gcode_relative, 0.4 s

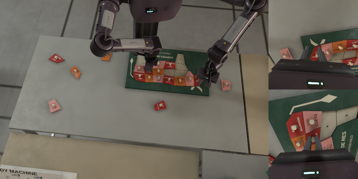R 297 -57 32, -2 -2 -100, -94 33 2, 12. L 471 229 83, 0 -1 -100, -48 -88 0, 30. Base. Camera 1060 -284 1345, -44 8 -90, 16 99 1

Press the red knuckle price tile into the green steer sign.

T1 G91 G1 X-0.5 Y-0.5 Z-3.6 A-0.2 B0.9 C-0.4 S0.5
